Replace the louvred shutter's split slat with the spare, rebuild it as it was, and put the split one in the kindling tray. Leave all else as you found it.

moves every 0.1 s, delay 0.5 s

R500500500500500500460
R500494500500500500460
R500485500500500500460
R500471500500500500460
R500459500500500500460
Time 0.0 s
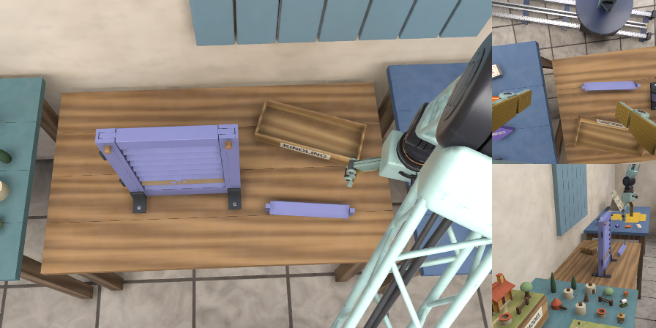C569 R589793345500600500402500521176e565602299

R500448501500500500460
R500443500499500500460
R500441500499500501460
R500442500499500501460
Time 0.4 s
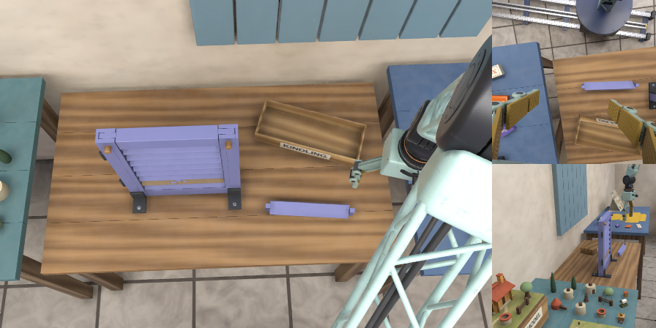C569 R589785345500600500402500521129e563598295

R500447500499500501460
R500456500499500500468
R500468500
R500478500
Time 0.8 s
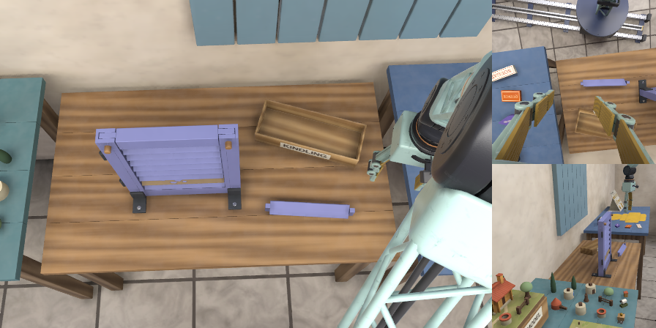C569 R589764345500600501402500521078e556585281

R500488500
R500496500499500501500
hold
hold
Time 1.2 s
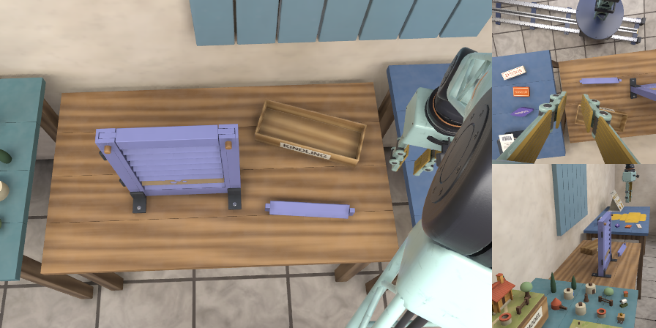C569 R589745345501600501402501521032e550577269

R500500500
B500500504
B500500516
B500500532
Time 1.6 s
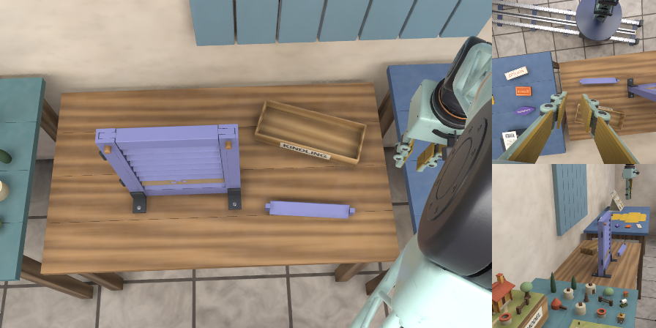C569 R589742345500600500402500521032e549577268

B500500548
B500500561
R500500500 B500500570
B500500574
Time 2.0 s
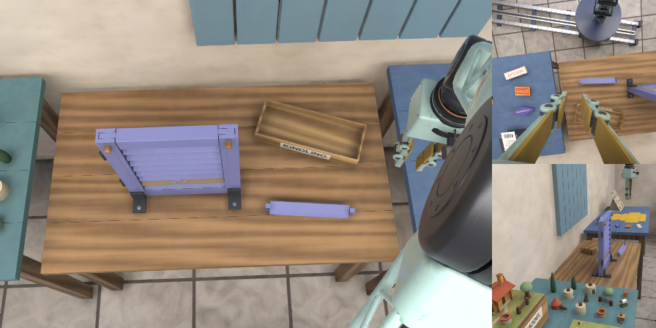C569 R585742347499600500402499519032e548577269

B500500574
B500500570
B500500562
B500500551
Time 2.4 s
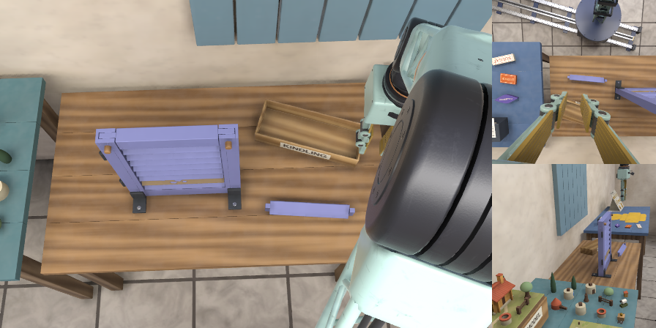C569 R556742357500600500400500501032e535577274

B500500537
B500500521
hold
hold
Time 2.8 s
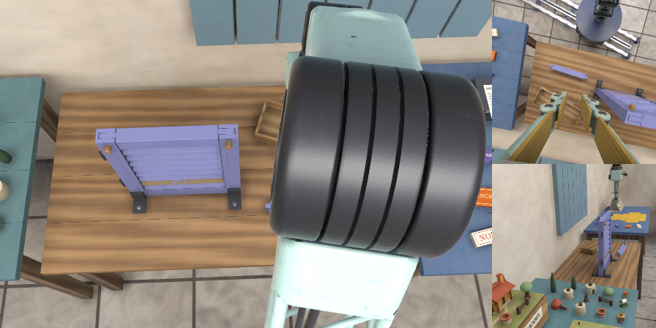C569 R524742363501600500402501482032e518577277

hold
hold
hold
R491502497500502500500
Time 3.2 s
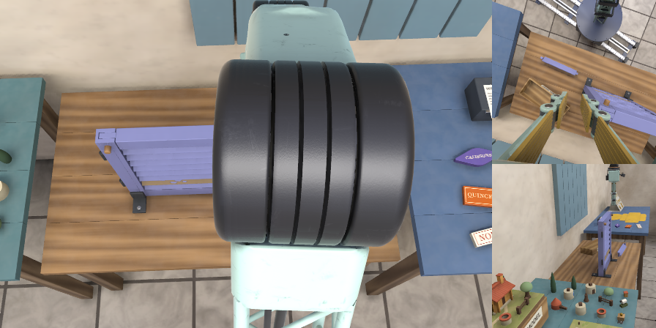C569 R515742363501600500403501477032e512577277

R479505493500504500500
R464508489500507500500
R456510486500509500500
R454510486500509500500
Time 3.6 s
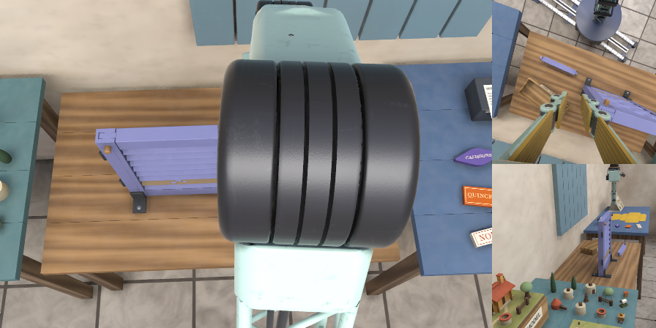C569 R515742363500600500403500477032e512577277

R459509487500508501500
R470507490500506501500
R480504494500504502500
R490501497
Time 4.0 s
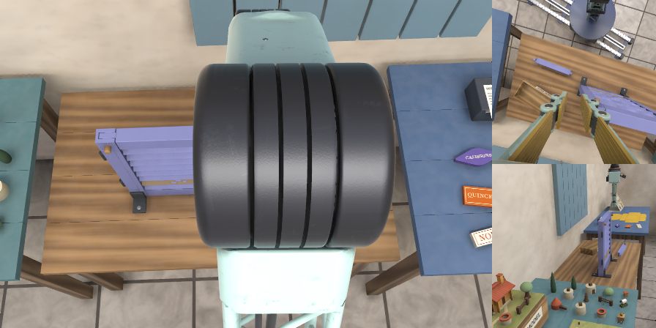C569 R500746358501600500401501487032e506576276

hold
hold
hold
R502508502
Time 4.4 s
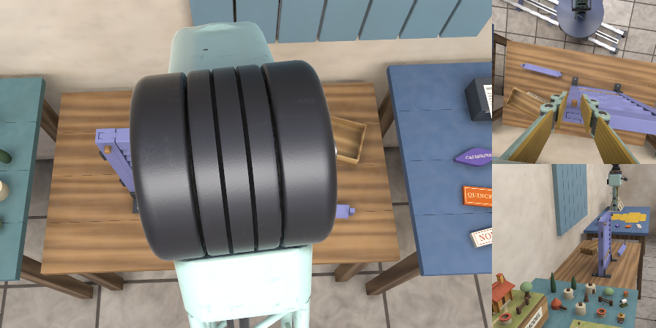C569 R489748355501600501400502495032e499576275

R503515504
R504521506
R504520506
R503516506
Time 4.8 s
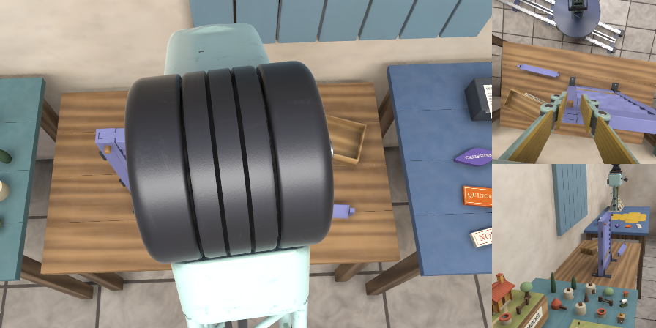C569 R488748354500600500400500495032e499576275

R502512506
R501505503500499499500
hold
hold
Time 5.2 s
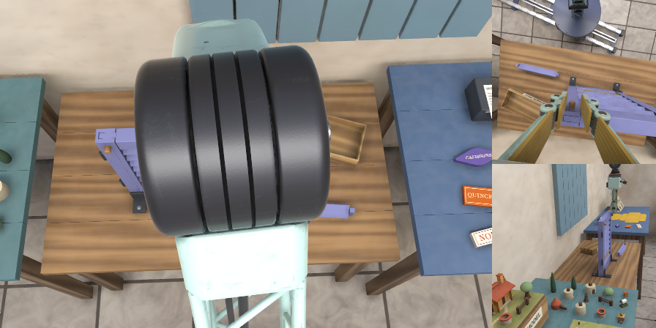C569 R490756357500600500400500495032e500580282

hold
hold
R499500500500500500468
hold
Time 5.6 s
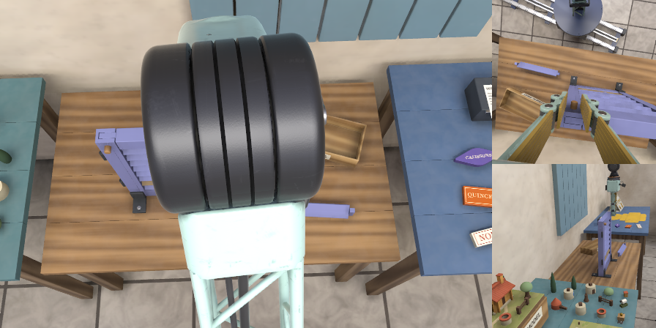C569 R490758358500600499400500494032e499582285

R500500500
hold
hold
hold
hold
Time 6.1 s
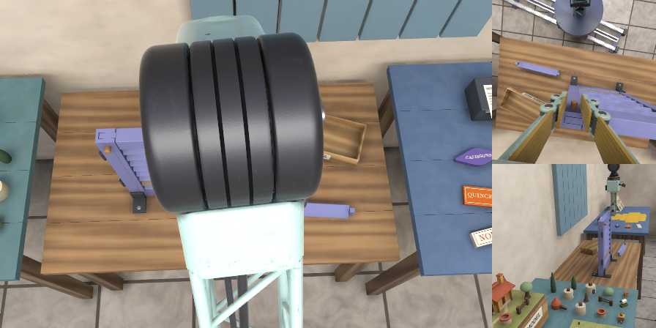C569 R490758358500600500400500494032e499582285

hold
R501500490
R501500479
R502500470
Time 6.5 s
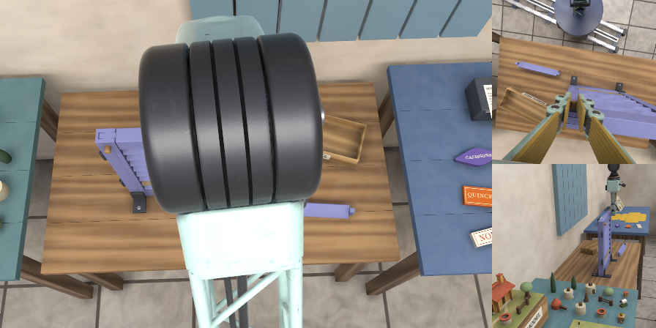C569 R490758358500600500400500494014e499582285

R502500470
R505504472499498500500
R510509477498494500500
R520519489497487500500
R529529499496480499500
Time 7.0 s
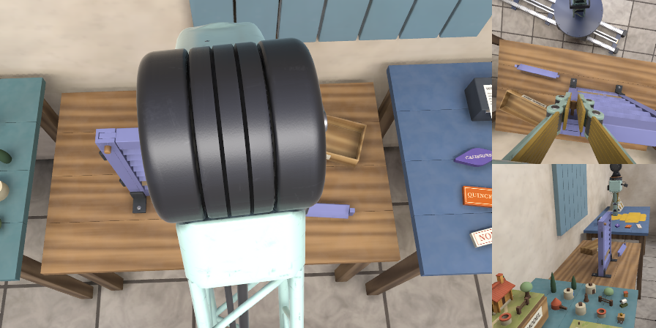C569 R491758351501600500400501494014e499579281

R539540506495475498500
R546546507496473497500
R550548509498476497500
R551548511499482497500
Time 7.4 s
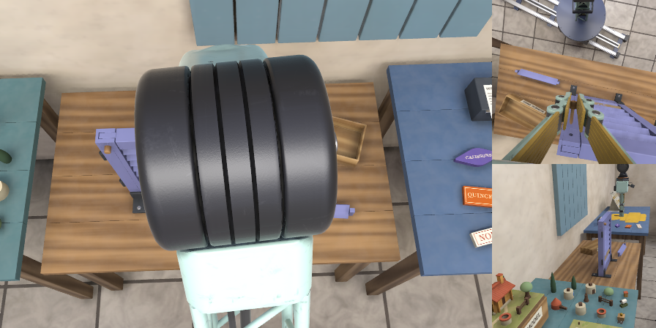C569 R495762342500600500401500485014e501578279

R551546514
R551545517501500497500
R552544519503508498500
R552544522504513499500
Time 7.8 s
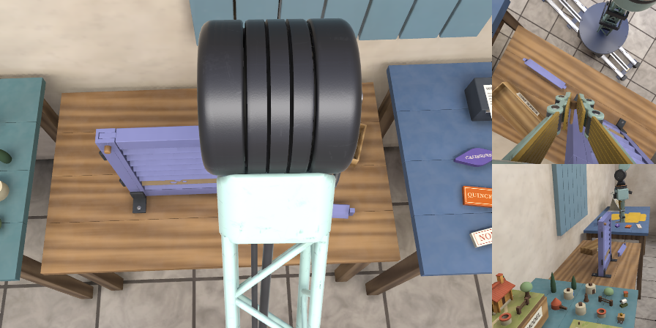C569 R515782345502600493414498448014e511590298

R552544522504513499500
R551544522503508498500
R550546521502500497500
R550547521501492497500
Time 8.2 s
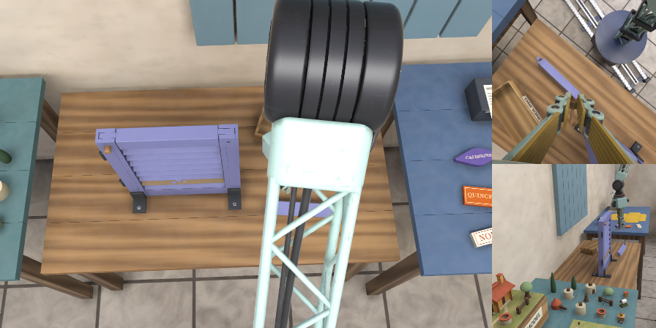C569 R536801352502600492413498450014e525605314

R549547520500483497500
R547547518500477496500
R540546514500477495500
R531543511500480495500
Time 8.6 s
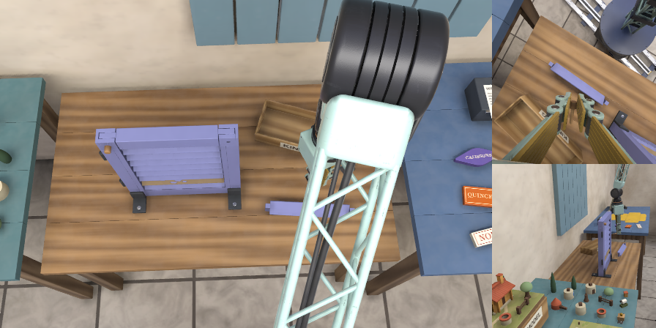C569 R556820361501600493410498456014e542622326

R519537507500487496500
R509532504501494497500
R502524502
R499515502
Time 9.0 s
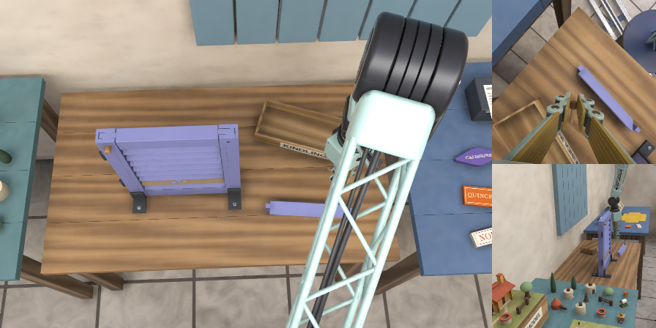C569 R572837367504600491425497434014e555642335

R499506501
hold
R500500500
hold
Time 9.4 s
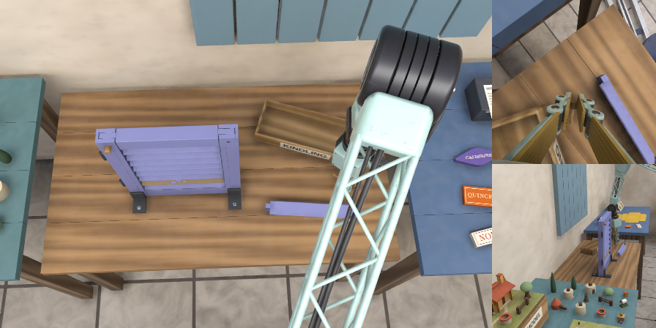C569 R577851369508599491433499426014e558655341

R500500500500500500518
hold
hold
hold
hold
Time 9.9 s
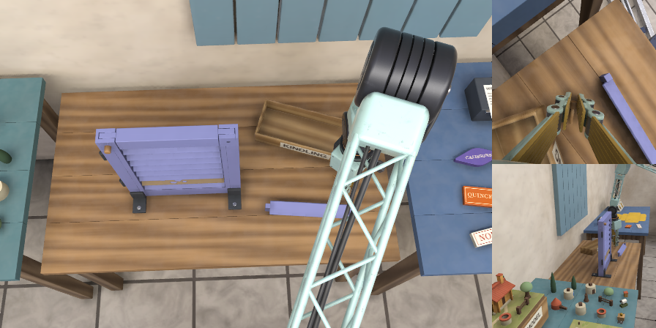C569 R577852369509599492433500426014e558656341

hold
R500489500
R499477499500501500500
R493463498501505500500
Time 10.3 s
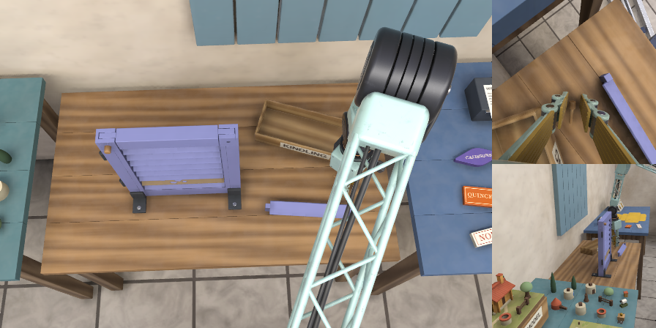C569 R577852369509599492433500426033e558656341

R486458495501511501500
R474453491502520502500
R463452487503526503500
R454454485502527503500
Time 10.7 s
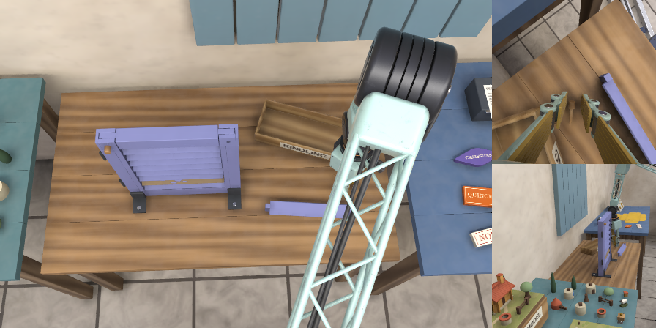C569 R577850369509599493433500426033e558652340

R451456485501525503500
R448458485501521503500
R446460485501517503500
R443462486500512503500
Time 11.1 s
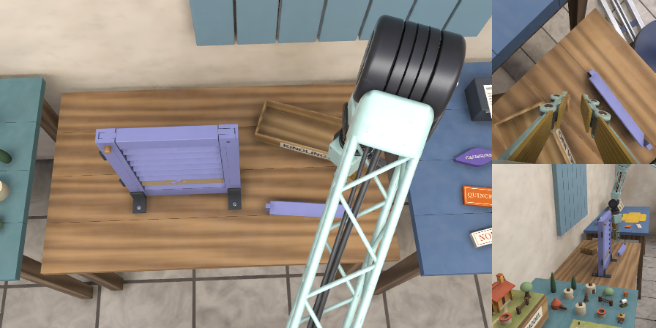C569 R567829366506600496417502445033e551634331

R442465486499508503500
R440468486
R440470487
R438471488
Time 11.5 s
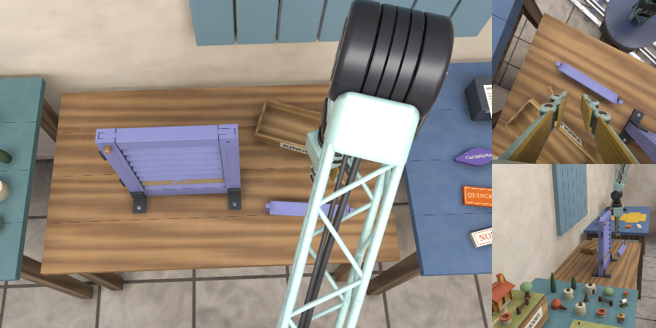C569 R549814360503600498405503470033e536616322

R438472488
R437472489498499502500
R437473490
R437474491498500502500
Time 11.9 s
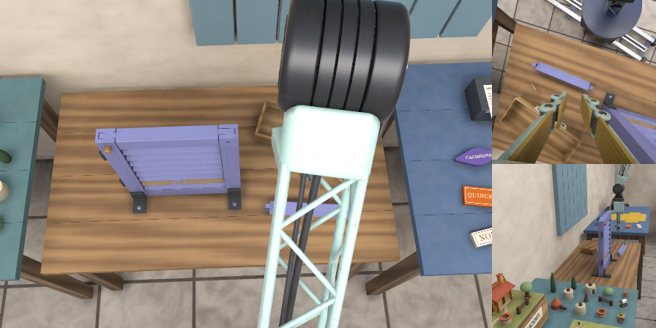C569 R523798354502600500402502480033e518603312

R436475492499501502500
R435475494499502502500
R435475495499502503500
R434476498499503503500
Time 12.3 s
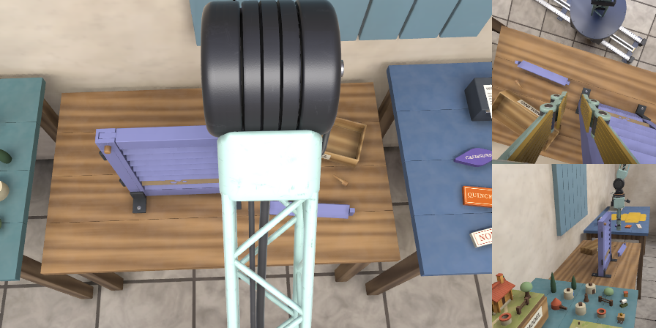C569 R501787349503600499402502479033e500594302

R434477498499503503500
R433478500500504502500
R434479501500504502500
R435480502500505503500
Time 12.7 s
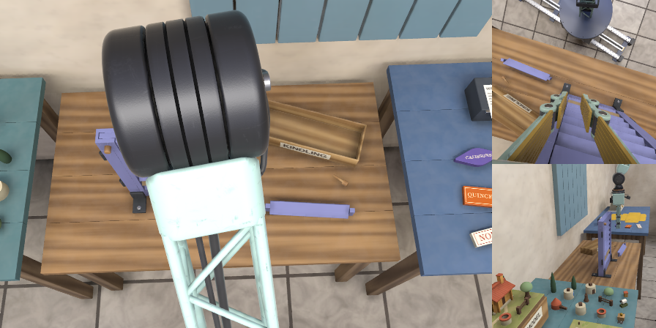C569 R475777346503600499402503481033e485588291

R439481503500505503500
R448484504500505503500
R458488505500504503500
R474493511
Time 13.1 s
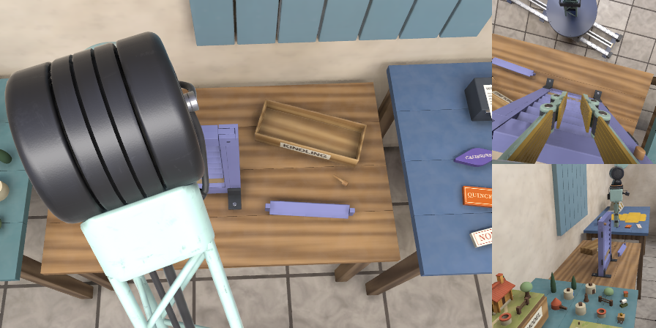C569 R445766345503600500401503487033e472586283

R486497516500501502500
R494500518
R497501516
R499500510
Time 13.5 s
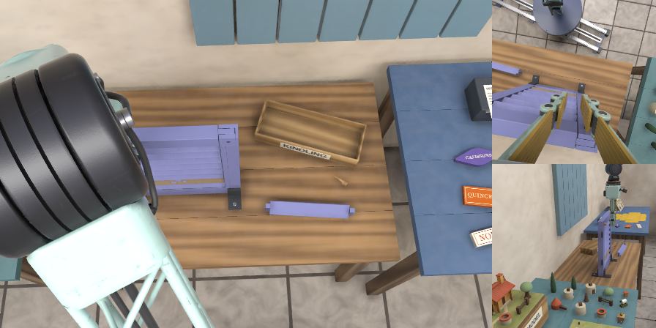C569 R425760346502600500400502493033e462586279

R500499504501500501468
hold
R500500500
hold
